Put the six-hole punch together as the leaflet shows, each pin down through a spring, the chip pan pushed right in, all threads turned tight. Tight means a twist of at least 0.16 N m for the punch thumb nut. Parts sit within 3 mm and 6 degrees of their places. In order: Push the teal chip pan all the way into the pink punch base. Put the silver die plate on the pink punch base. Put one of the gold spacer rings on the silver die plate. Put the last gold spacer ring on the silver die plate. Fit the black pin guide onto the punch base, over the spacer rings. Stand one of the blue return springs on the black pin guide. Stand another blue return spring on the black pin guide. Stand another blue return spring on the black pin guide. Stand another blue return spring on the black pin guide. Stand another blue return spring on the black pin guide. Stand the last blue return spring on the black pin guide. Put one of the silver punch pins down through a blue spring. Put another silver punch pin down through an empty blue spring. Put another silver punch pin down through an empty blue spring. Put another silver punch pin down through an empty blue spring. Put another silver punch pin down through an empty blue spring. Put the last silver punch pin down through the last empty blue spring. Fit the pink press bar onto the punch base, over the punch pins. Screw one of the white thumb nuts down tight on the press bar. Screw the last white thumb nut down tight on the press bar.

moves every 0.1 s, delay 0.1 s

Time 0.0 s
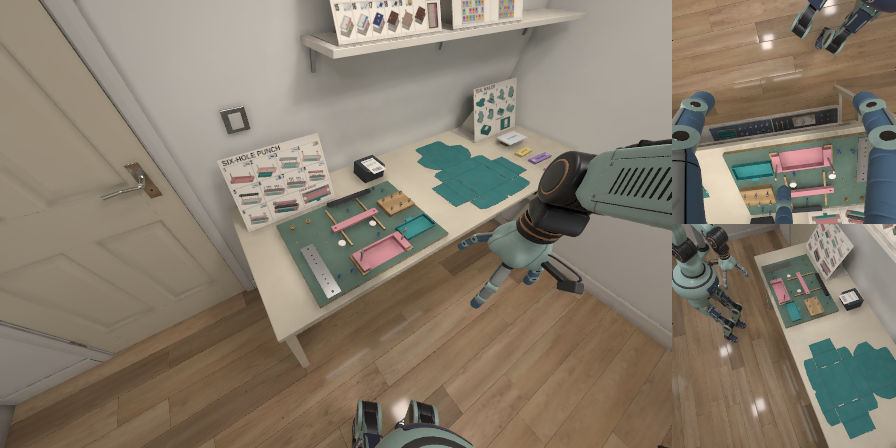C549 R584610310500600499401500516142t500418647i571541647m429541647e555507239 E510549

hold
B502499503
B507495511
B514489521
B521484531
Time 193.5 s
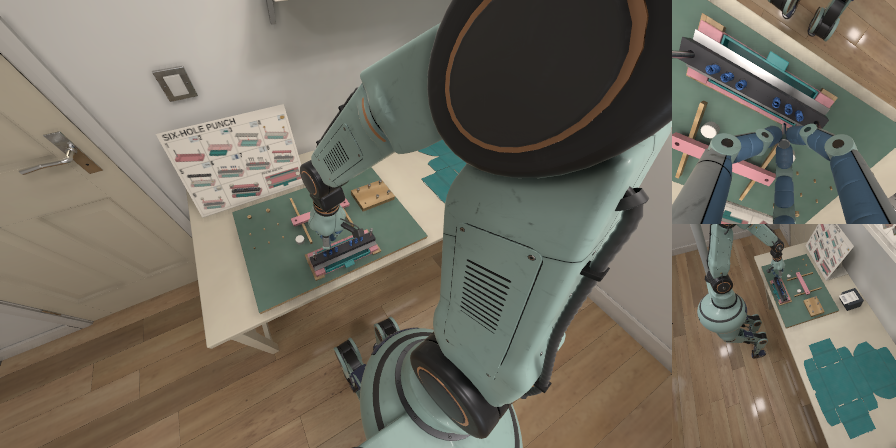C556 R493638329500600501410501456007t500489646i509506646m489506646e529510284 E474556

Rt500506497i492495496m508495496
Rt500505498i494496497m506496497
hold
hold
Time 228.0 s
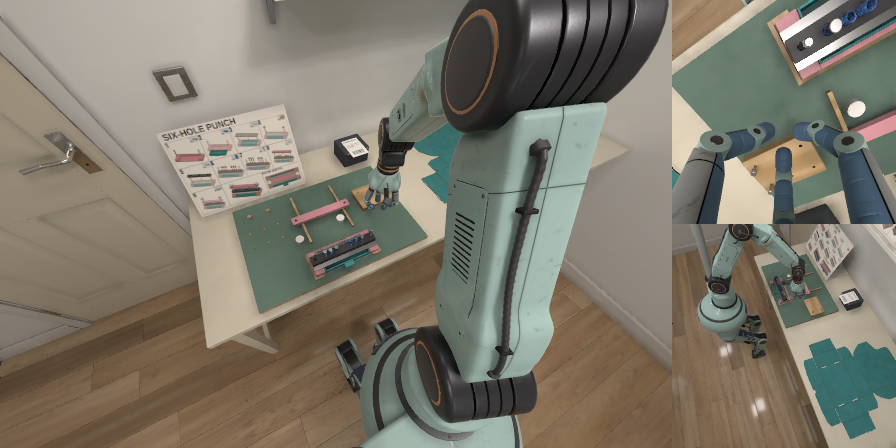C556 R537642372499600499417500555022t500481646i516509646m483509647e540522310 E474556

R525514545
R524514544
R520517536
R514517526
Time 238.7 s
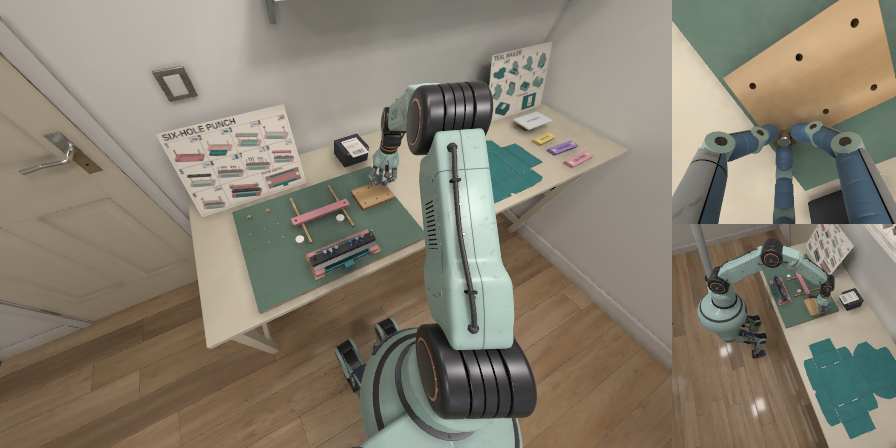C556 R544658410500600500417500556014t500485646i513508646m487508647e543549335 E474556

Rt500504500i496498500m504497500
Rt500504500i496498500m505498500
Rt500501500i498499499m503499499
Rt500504498i494496497m506496496
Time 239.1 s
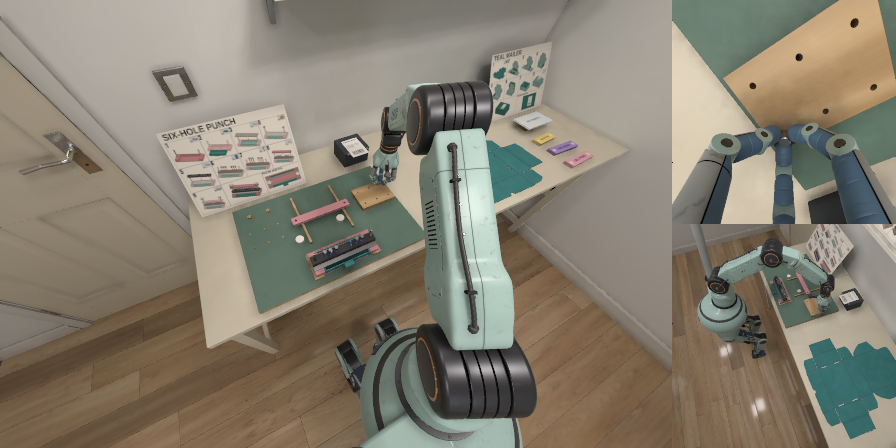C556 R544658410500600500417500556009t500488647i511507647m490506648e543549335 E474556

Rt500507496i490494494m510494493
Rt500508495i489494493m511494493
R500498500
R500486500t500507496m510495494
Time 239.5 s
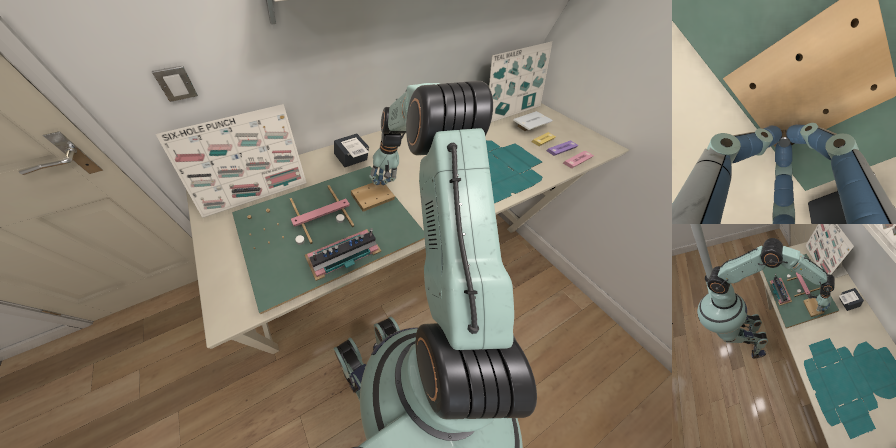C556 R544657409500600500417500556007t500489646i511506646m491505646e543549335 E474556

R498474497
R491473480
R484478463
R480484453
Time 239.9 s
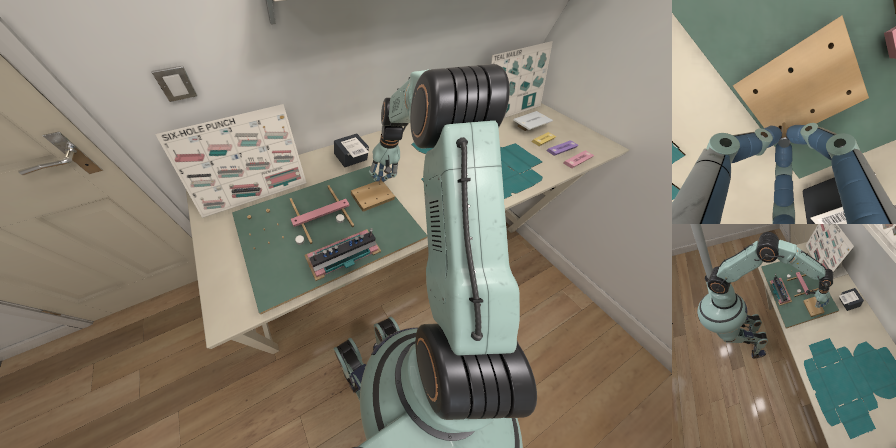C556 R540647401500600501417499557007t500488646i511506646m490505646e541538327 E474556

R478490451
R478492450
R477493450499499500500
R478493450
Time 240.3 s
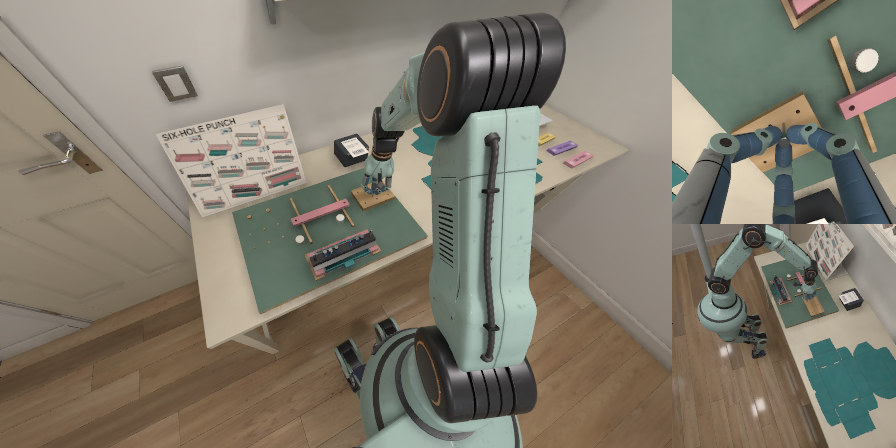C556 R530643379500600501417499556007t500488646i511506646m491505646e537524312 E474556

R478492449
R478492450
R477493450
R478493451
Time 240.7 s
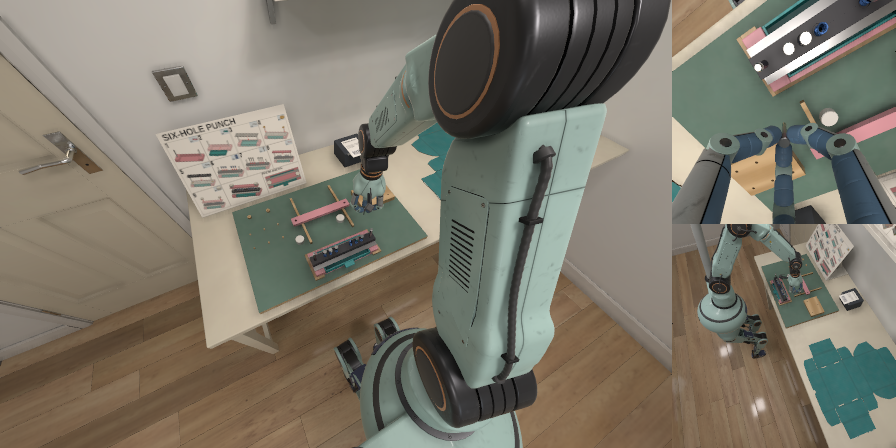C556 R521640357500600501417500556007t500488646i511506646m491505646e534515297 E474556

R479494452
R481497457
R485501467
R492502483
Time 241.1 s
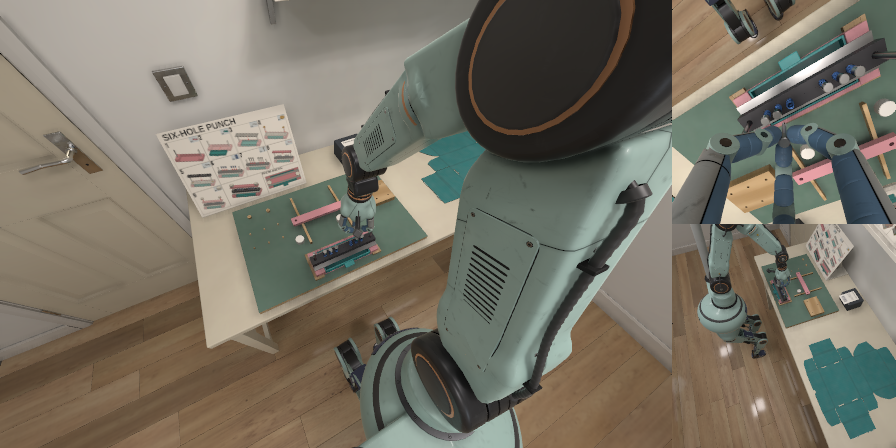C556 R513638339500600501417500556007t500488646i511506646m491505646e534509286 E474556

hold
R500500500
hold
Rm509494495
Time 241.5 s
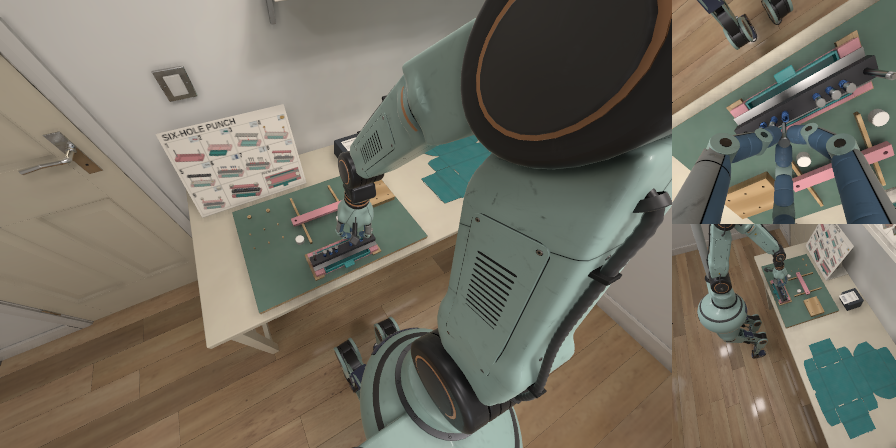C556 R512639337500600500417500556007t500488646i511506646m491505646e534509285 E474556

hold
R499501500
R499507501
R499512501
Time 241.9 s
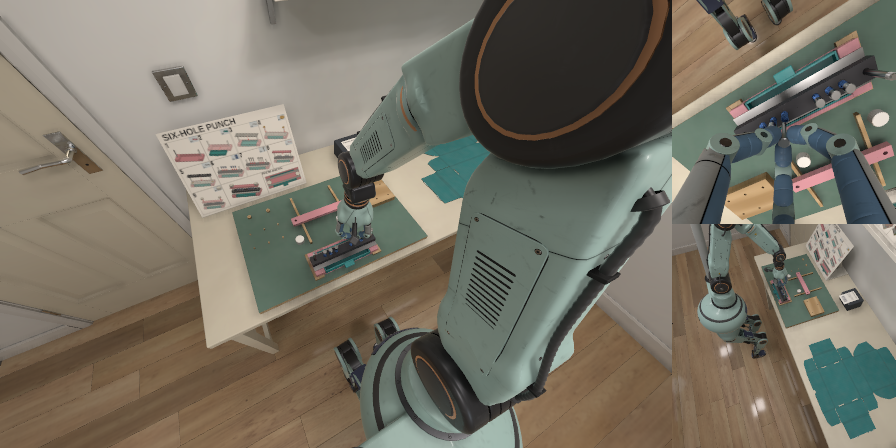C556 R512640337500600500417500556007t500488646i510506646m490505646e534510286 E474556

R499511501
R499507500
R500504500
hold
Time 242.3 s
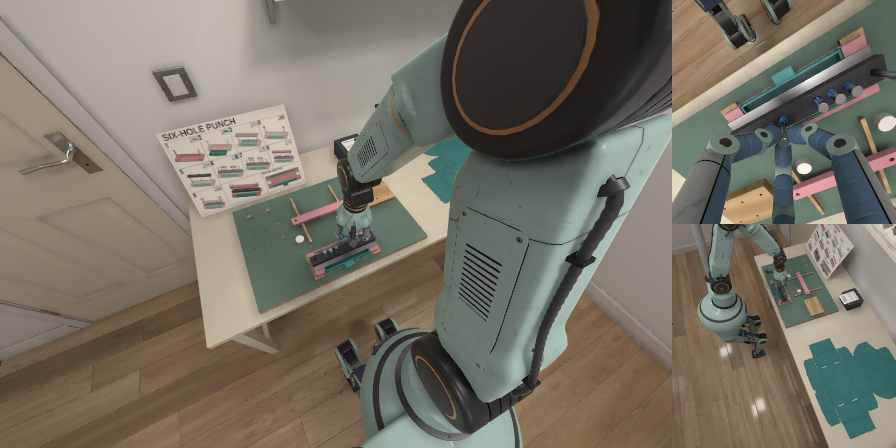C556 R512643337500600500417500556007t500488646i510506646m490505646e532511289 E474556

hold
Ri491494495
hold
hold
R500503500
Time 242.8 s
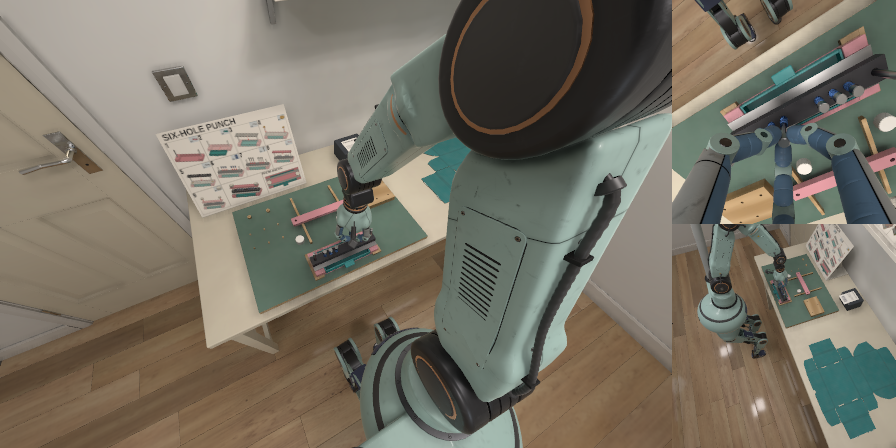C556 R512643338500600500417500556007t500488646i511506646m490505646e533511289 E474556

R500507500
R500508500
R500507500
R500506499
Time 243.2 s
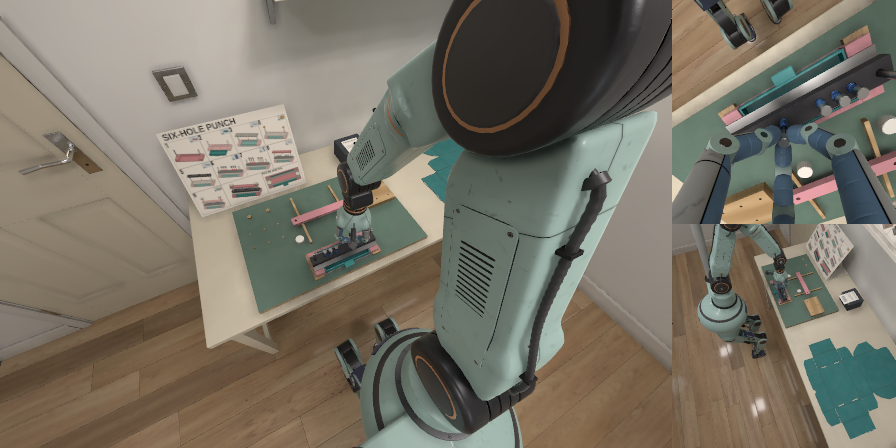C556 R512646338500600500417500556007t500488646i511506646m490505646e531512291 E474556

R500505499
hold
hold
hold
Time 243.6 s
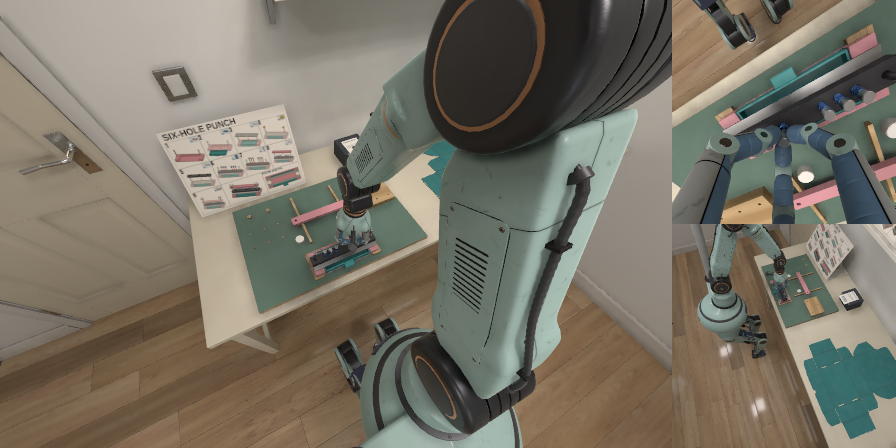C556 R512648337500600500417500556007t500488646i511506646m490505646e531513292 E474556

Rt500504498i495497497m505498497
Rt500501500i499500500m501500500
Rt500498500i502501500m498501500
Rt500496500i503502500m496502500
Rt500489500i509505500m490506500
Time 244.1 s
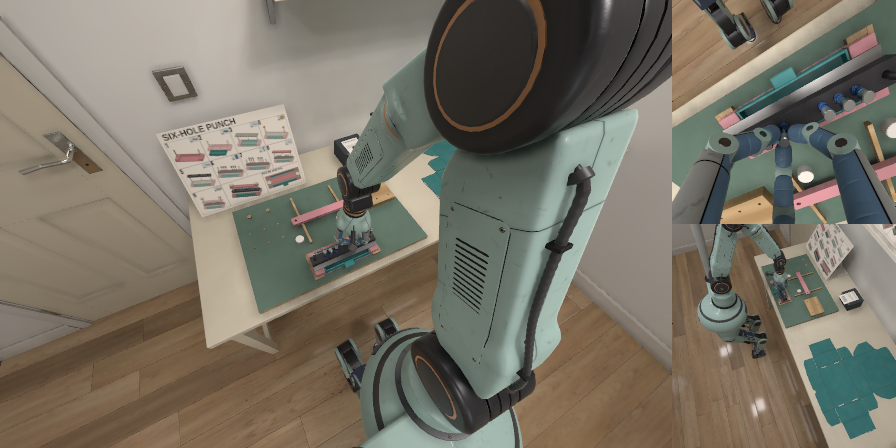C556 R512648337500600500417500556012t500486646i513507646m488506646e531513292 E474556

Rt500480500i518510500m481511500
Ri515509500m484510500
Rt500490500i510506500m490506500
hold
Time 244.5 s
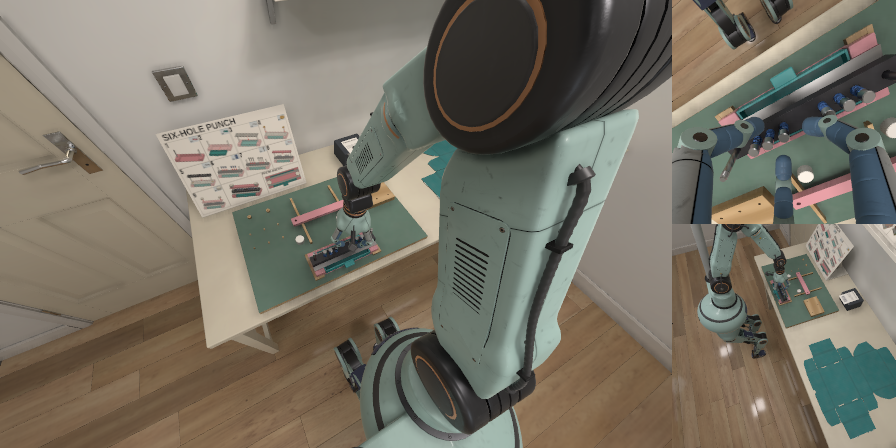C556 R512648337500600500417500556051t500467646i528516646m471516646e531513292 E474556

hold
hold
R500499500
R500497500
R500494500
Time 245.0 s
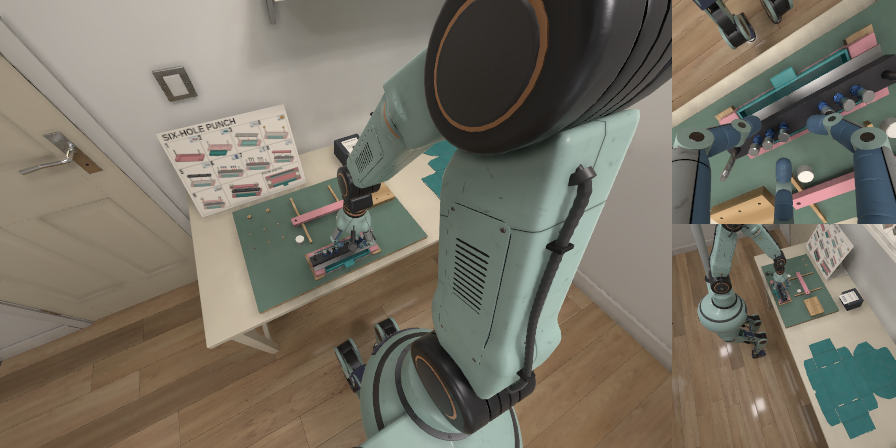C556 R512647337500600500417500556053t500466646i530517646m470517647e531513292 E474556

R497491506499502500500
R490487516499506500500
R482492528499511500500
R475503537499514499500
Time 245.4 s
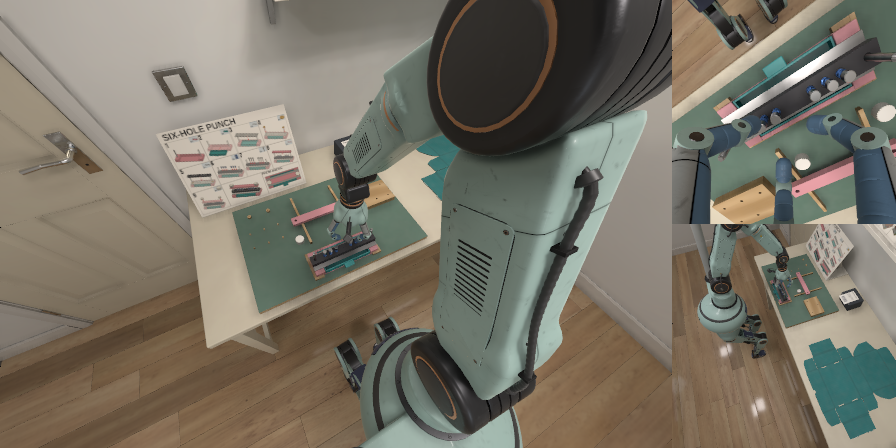C556 R507643344500600499422500563053t500466646i530517646m470517647e530513294 E474556

R471511542500516499500
R470513544500517500500
R471513543500517500500
R472513543500516500500
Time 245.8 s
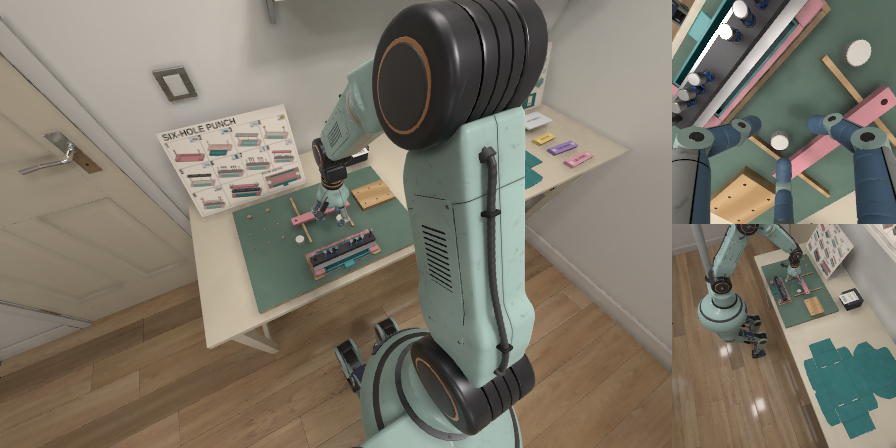C556 R495648363501600498441503580053t500466646i530517646m470517647e522525308 E474556

R474514538500514500500
R480516529501511501500
R488513518501507501500
R496506507
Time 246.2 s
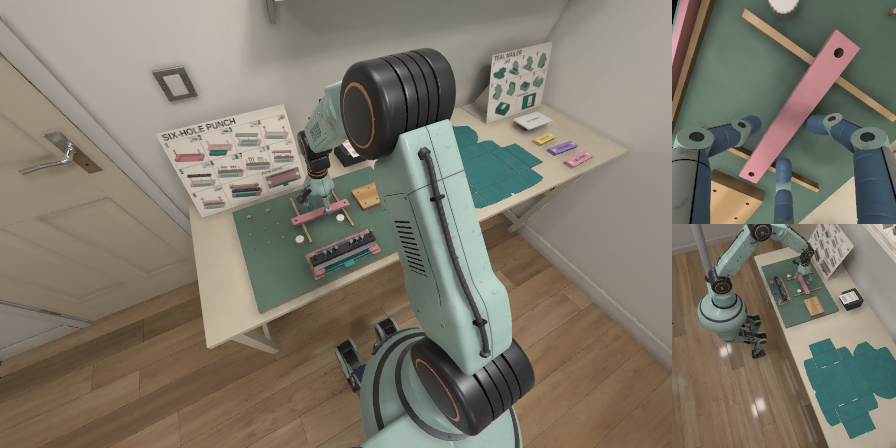C556 R486654376501600497455503589053t500466646i530517646m470517647e516536318 E474556

R500501501501501500500
hold
R500500500
hold
hold
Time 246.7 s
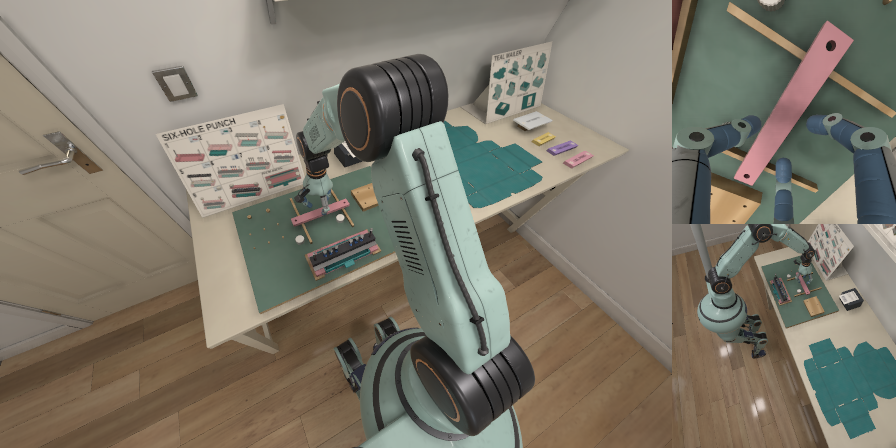C556 R486655376501600498456502590053t500466646i530517646m470517647e516536318 E474556

R499505499502500502500
R499510499505499503500
R500511499505499503500
R500510499
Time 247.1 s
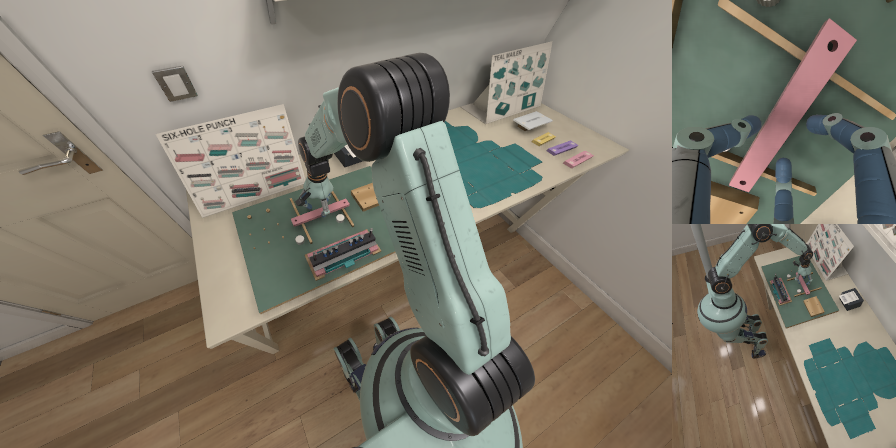C556 R485658376498600503455496589053t500466646i530517646m470517647e516536318 E474556

R500510500501500501500
R500509500
hold
hold
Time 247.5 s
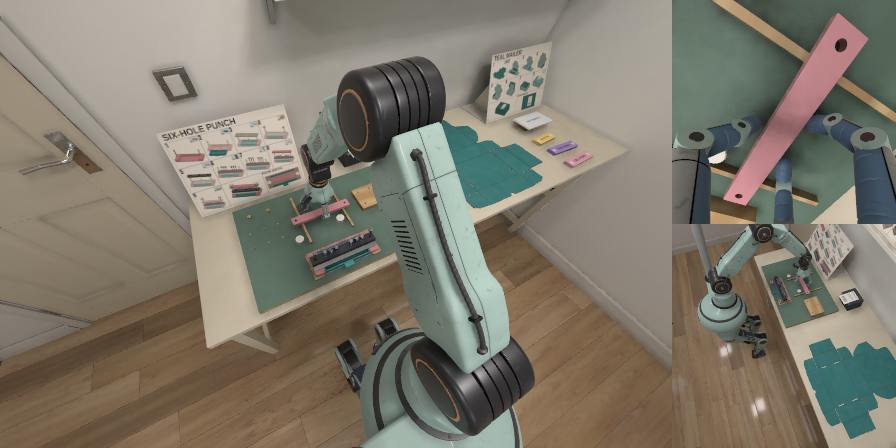C556 R485661376497600504455495589053t500466646i530517646m470517647e516537319 E474556

R500500500
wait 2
Rt500504500i496498500m504498500
hold
Rt500504500m504498500
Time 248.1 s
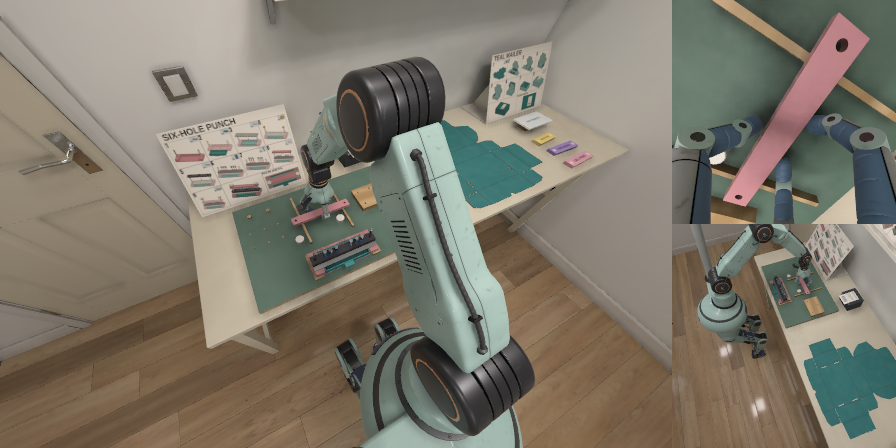C556 R485661376497600504455495589047t500469646i527516646m472516647e516537319 E474556

Rt500504500i496498500m504498500
Rt500504500m504498500
Rt500499500i496498500m504498500
Ri496497500m500499500
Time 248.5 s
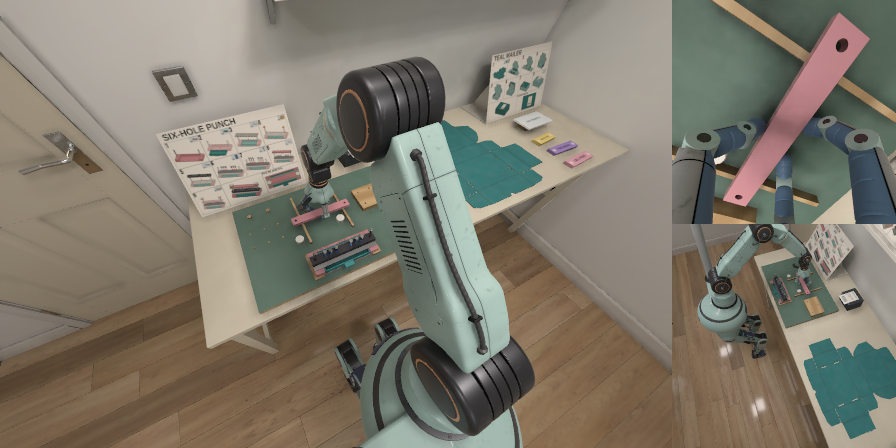C556 R485661376497600504455495589042t500471647i524515647m476514647e516537319 E474556

Ri496497500m499500500
Ri496497500
Ri496497500
Ri495496500
Ri495496500
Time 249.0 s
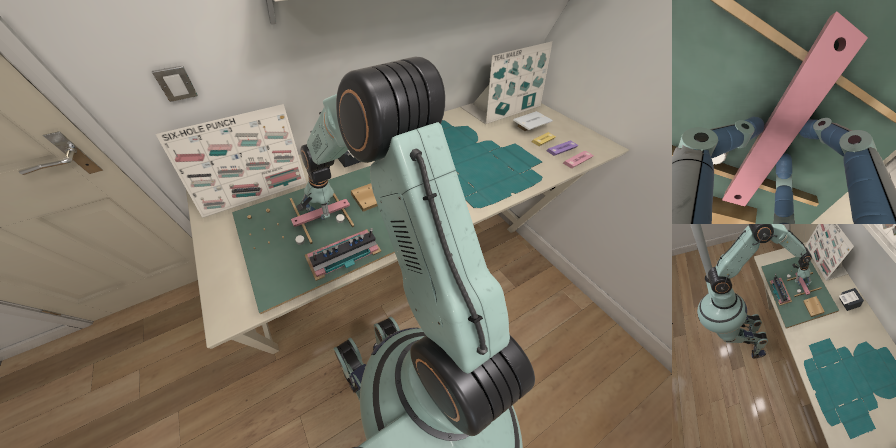C556 R485661376497600504455495589040t500469647i520513647m475514647e516537319 E474556

Ri494496499
Ri494495499
Ri494495499
Rt500503499i496496497m504497498
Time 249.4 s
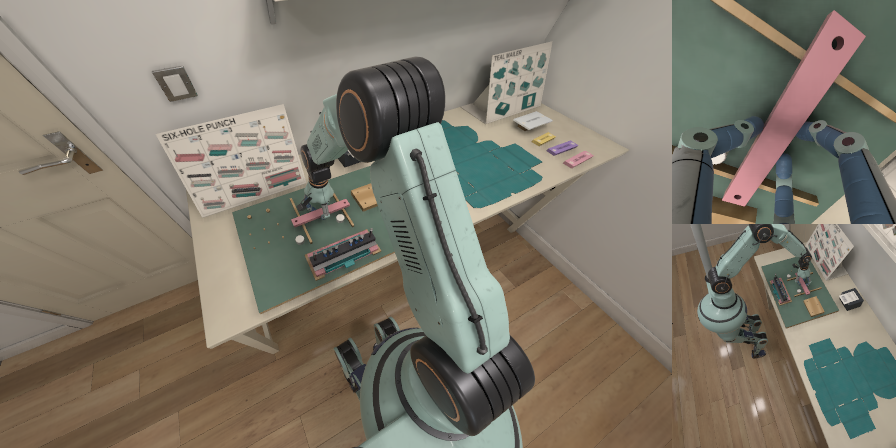C556 R485661376497600504455495589038t500468647i516511648m475514647e516537319 E474556

Rt500508498i492493495m509494497
Rt500512496i488491492m514492494
Rt500512496i489490493
Rt500513496i491490494m506494497
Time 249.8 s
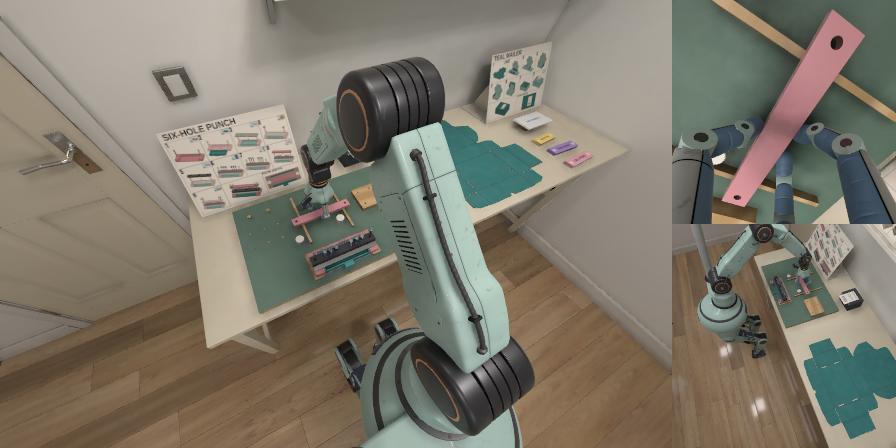C556 R485661376497600504455495589028t500469646i511510645m484511644e516537319 E474556

R500499500i494489496m501495499
Rt500512496i495489496m500494499
hold
Ri496488496
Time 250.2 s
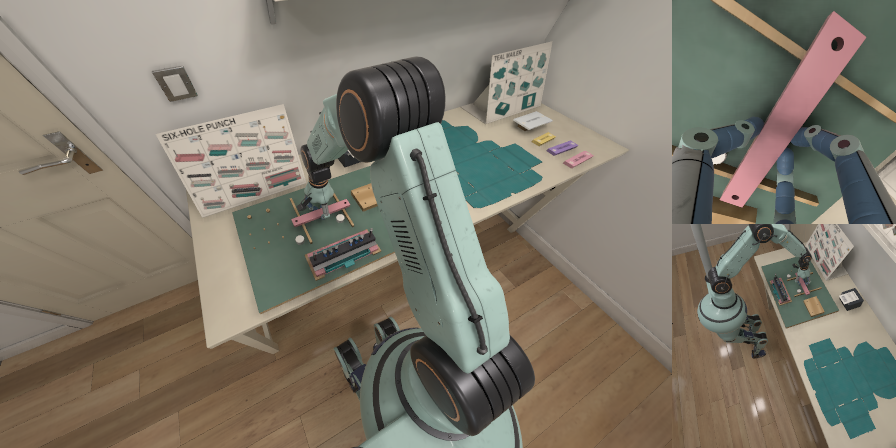C556 R485661376497600504455495589026t500469647i510510645m485510644e516537319 E474556

hold
hold
R502491496t500513496i497487496m500494499
R505483490
R510478479499500499500i498487496
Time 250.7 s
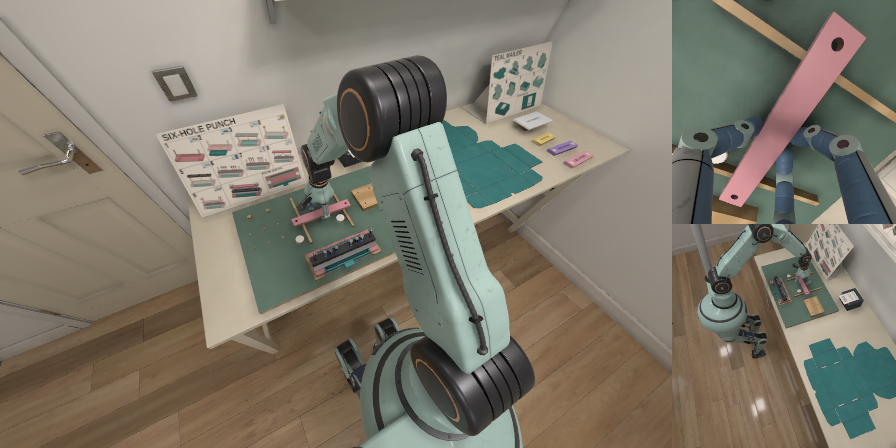C556 R486659375497600504455495589026t500468647i510509645m485509644e517534316 E474556

R516477468
R518477463498500500500
R519477461i499488496m499494499
R520478461498500499500
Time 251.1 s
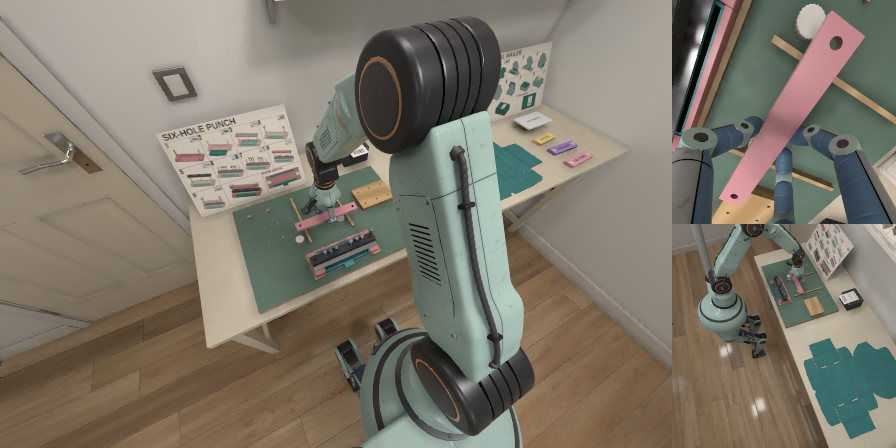C556 R493649361497600503455496589026t500468647i510508645m485509644e523521304 E474556

R519478460498500499500
R518479462497500499500
R518482464
R514493472t500515494i499489497m498494499
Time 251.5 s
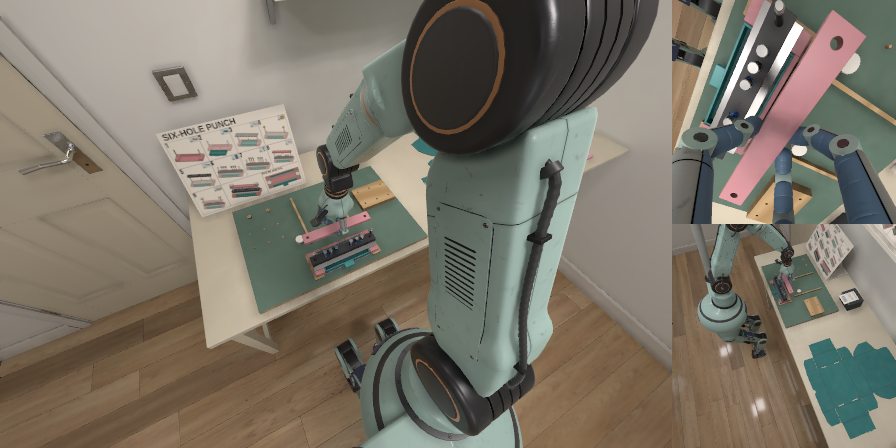C556 R501640344498600500455499589027t500468647i510508645m484508644e531512290 E474556

R509502482
R504504492
hold
R500500500499500500500
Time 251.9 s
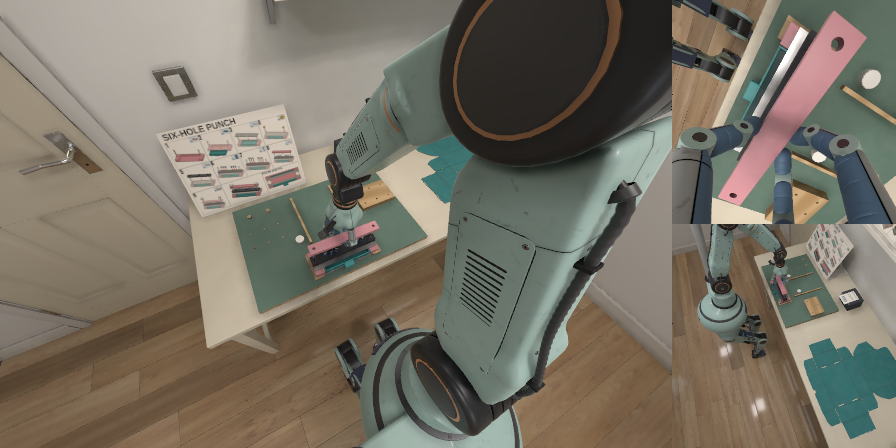C556 R505640337498600500455499589027t500467647i510508645m484508644e532511287 E474556

hold
hold
R500501500498499498500
R499502500496499496500
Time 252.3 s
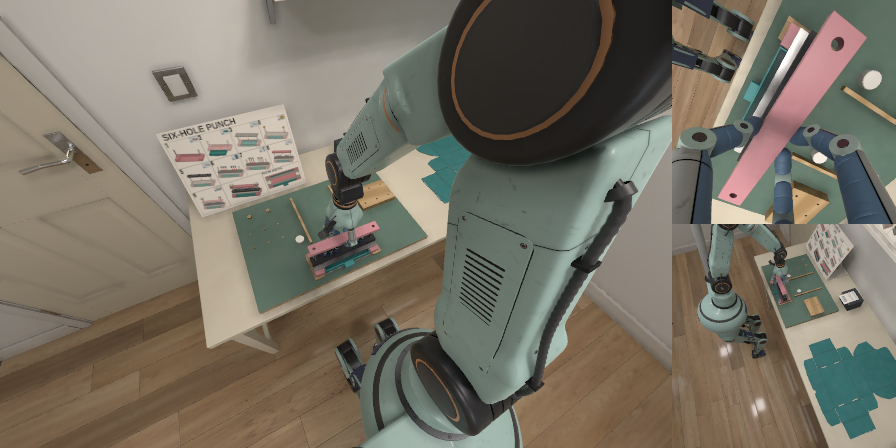C556 R505640337498600499455500589027t500467647i510508645m484508644e531511288 E474556

R499504501495500496500
R499505501495499496500
R499506500497499497500
R499505500
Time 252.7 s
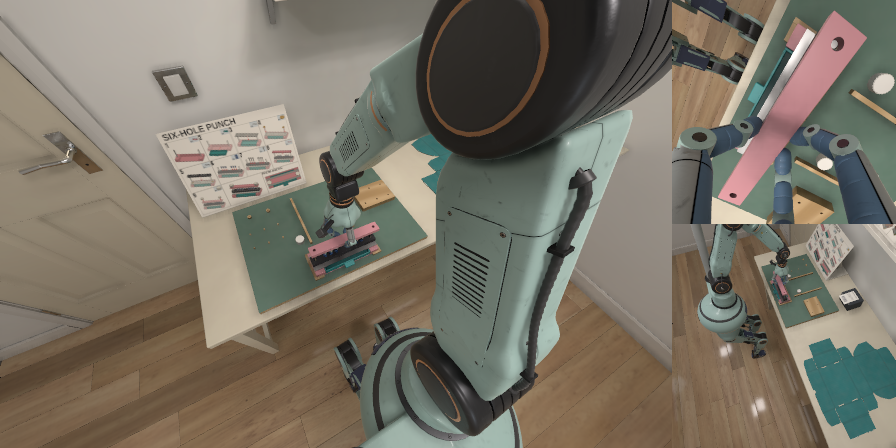C556 R504642337505600492454509588027t500467647i510508645m484508644e529513292 E474556

hold
hold
hold
R500501500
R500499500
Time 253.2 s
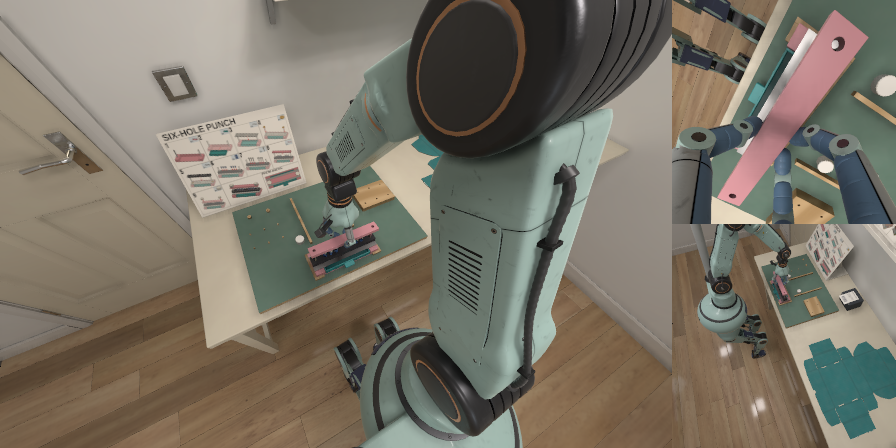C556 R504642337505599491454510588027t500467646i510508644m484508643e528514293 E474556

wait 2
R500501501
hold
R500501501
hold
R501502500
hold
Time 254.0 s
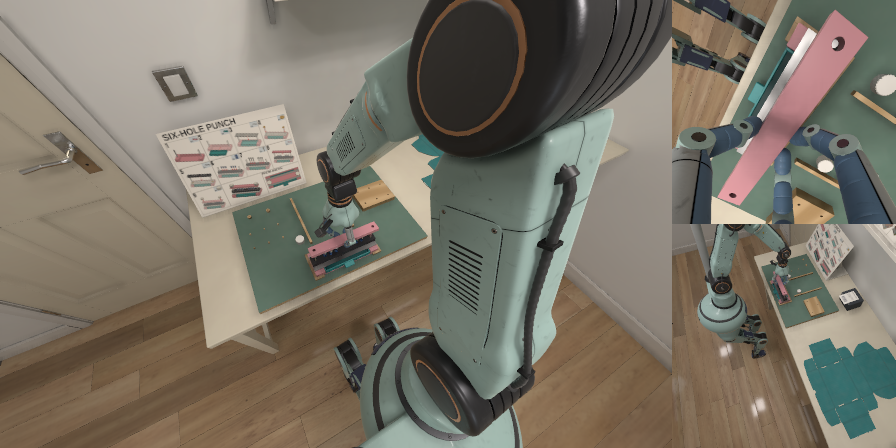C556 R504642337505600492454510588027t500467646i510508645m484508643e528514293 E474556

hold
R500502499
hold
R499502499
R499502500
hold
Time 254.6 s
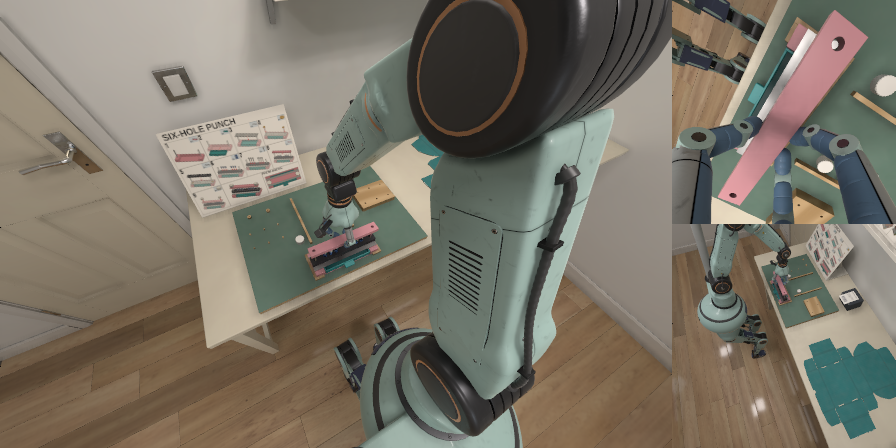C556 R504643337505600492454510588027t500467646i510508645m484508643e528514293 E474556

R500500501
R501500501
hold
R501500500
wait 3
R501498500
R501496500
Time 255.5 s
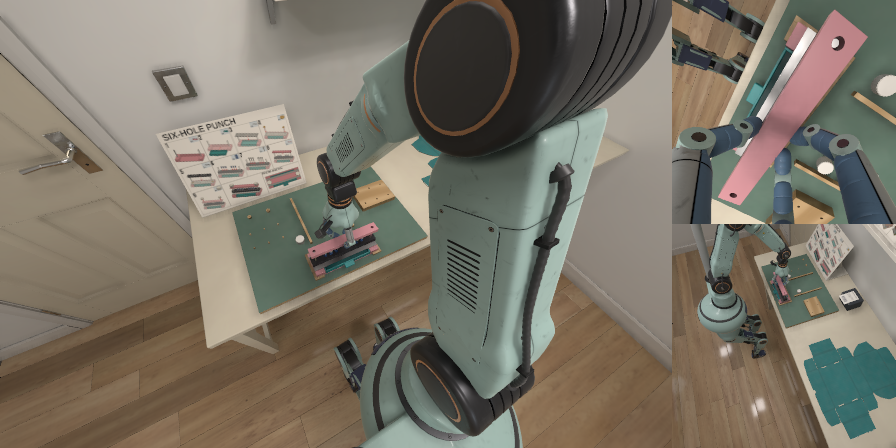C556 R504643337505600492454510588027t500467646i510508645m484508643e528514293 E474556

R501496499500501500500
R502498500
R502500501500501499500
R501501501
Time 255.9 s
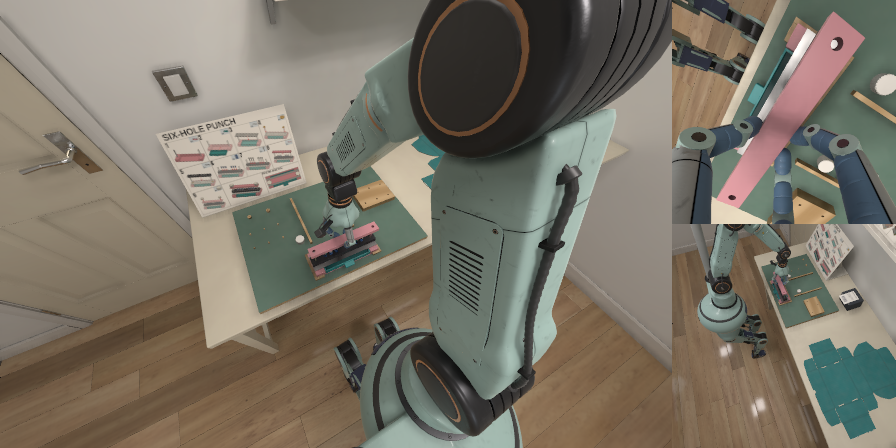C556 R505642337505600492455509589027t500467646i511508645m484508643e529514293 E474556

hold
R502500501
R502500500
hold
R502499499
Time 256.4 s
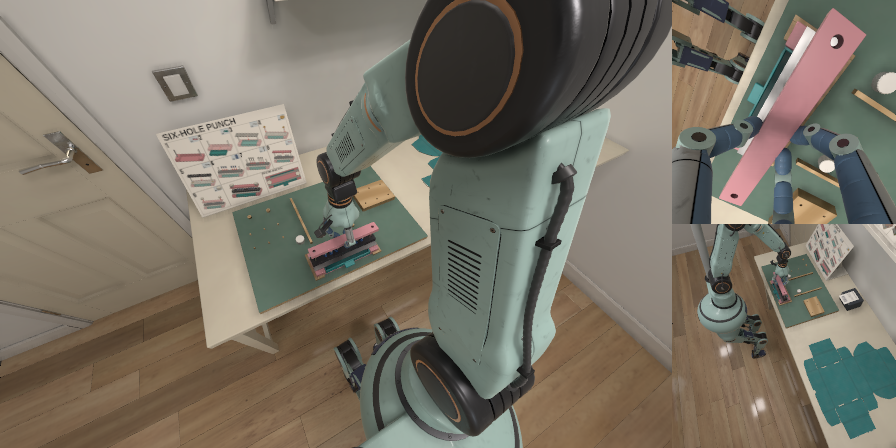C556 R505643337505600492456510589027t500467646i511508645m484508643e528514293 E474556

hold
R501500499
R500500499
hold
R500500500
R501500501
R501500501
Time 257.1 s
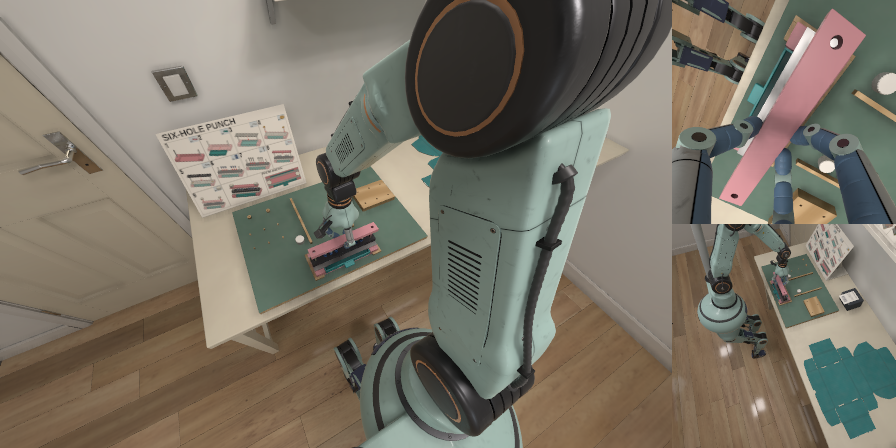C556 R504643337506600492456510589027t500467646i511508645m484508644e528514293 E474556

R501500500
hold
R501500500
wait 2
R501498500
R501496500
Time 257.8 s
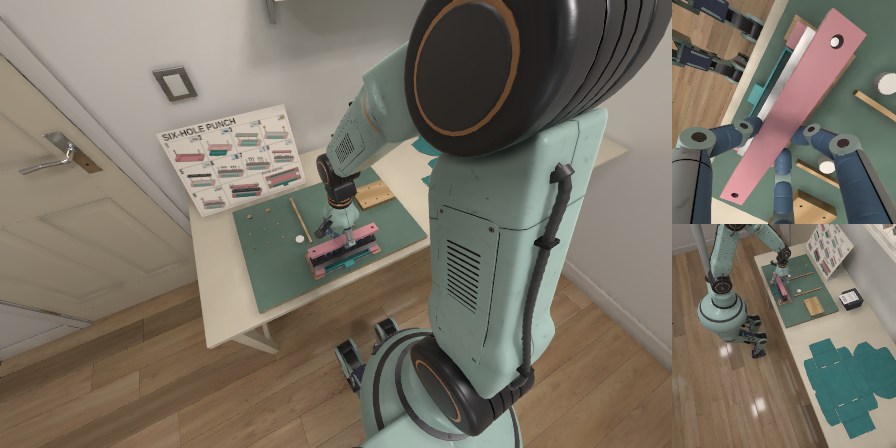C556 R505643337505600492456510589027t500467646i511508645m484508644e528514293 E474556

R501496500
R501498500499499501500
R501500501
R500501502500500500500
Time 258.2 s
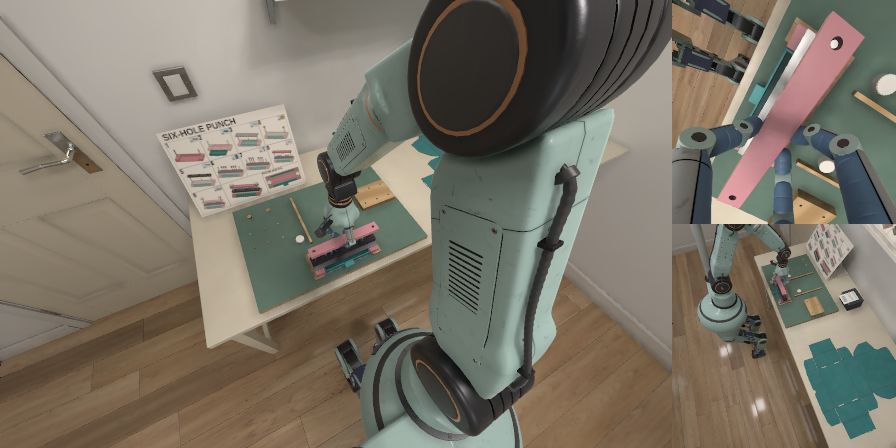C556 R505642337505599491455510589027t500467646i511508645m484508643e529514293 E474556

R501500501
hold
R502499500
R502500500
hold
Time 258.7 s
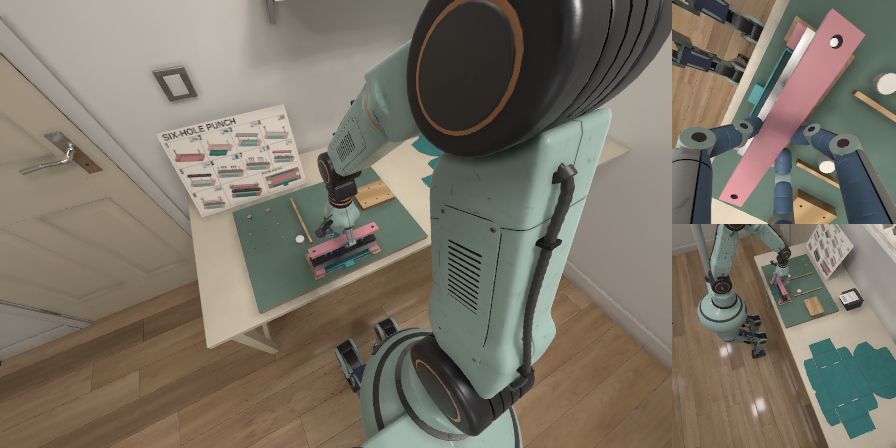C556 R505643337505600491456510589027t500468646i511508645m484508643e529514293 E474556

R501500499
hold
R500500499
R500500500
hold
R500500501
hold
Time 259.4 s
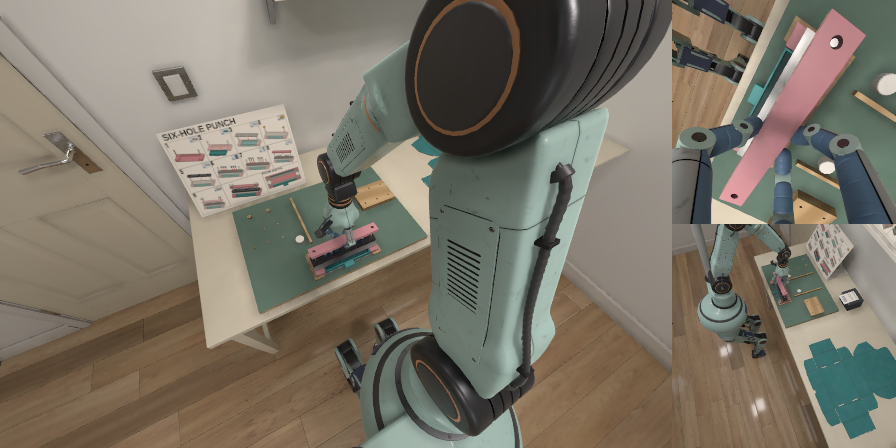C556 R504643337505599491456510589027t500467646i511508645m484508644e528514293 E474556

R501500501
R501500500
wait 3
R501501500
R501503500
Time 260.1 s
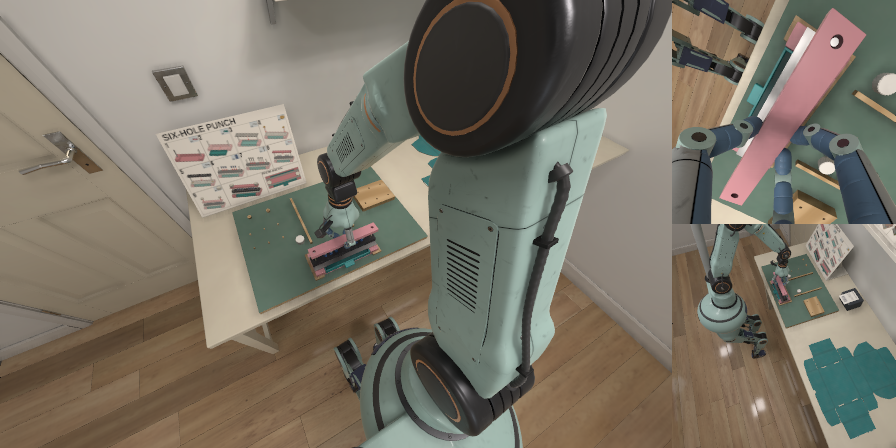C556 R505644337505600491456510589027t500467646i511508645m484508644e528514294 E474556

R500503501500500499500
R500502501
R501502501
R502502501
R502502500
hold
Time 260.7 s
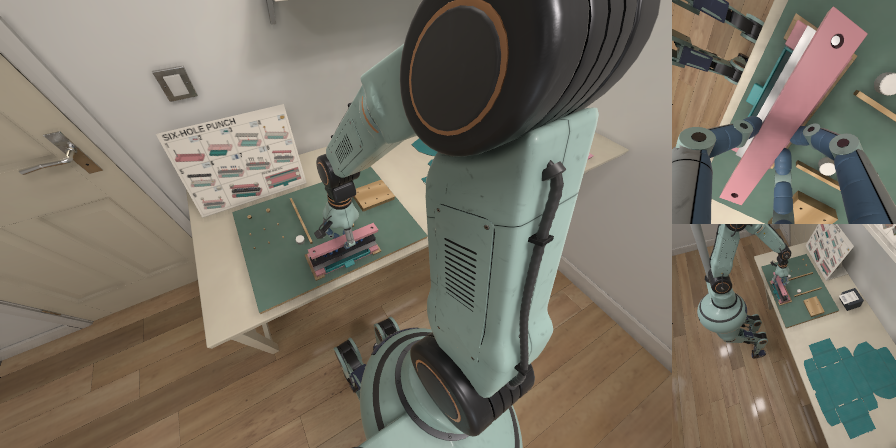C556 R505644337505599491456510589027t500467646i511508645m484508643e528514294 E474556

R502503499
hold
R501503499
R500503499
R500503500
hold
R500503501
R501503501
R501504500
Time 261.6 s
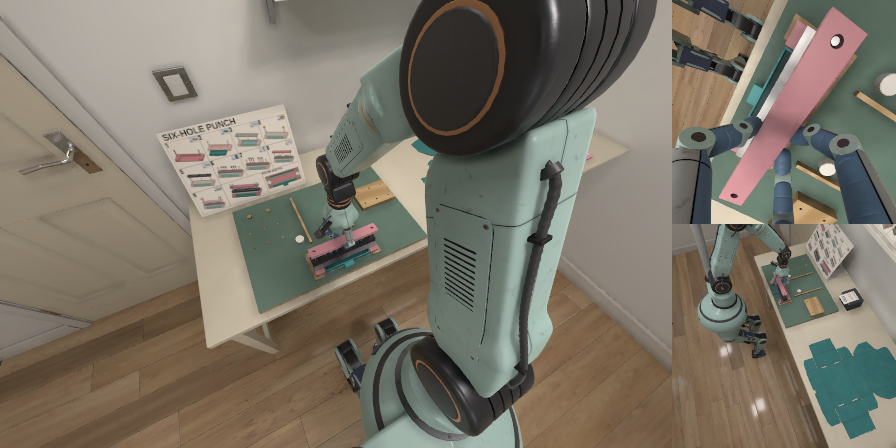C556 R504644338506599491456510589027t500467646i510508645m484508643e527515295 E474556

hold
R501504500
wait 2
R500502499
R499500499
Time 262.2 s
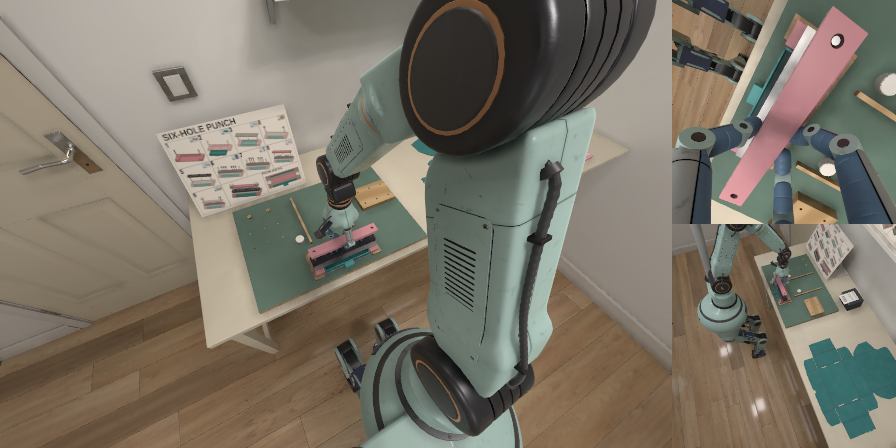C556 R504644337506599491456510589027t500467646i510508645m484508643e528515294 E474556

R500500499
hold
R500500500
R500501501
hold
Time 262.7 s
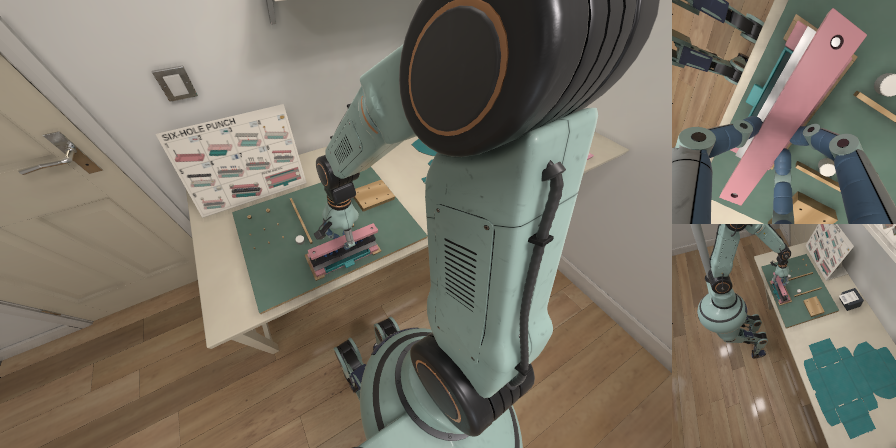C556 R504645337506599491456510589027t500467646i510508645m483508644e527515295 E474556

R501500500
R502500499
hold
R501500498
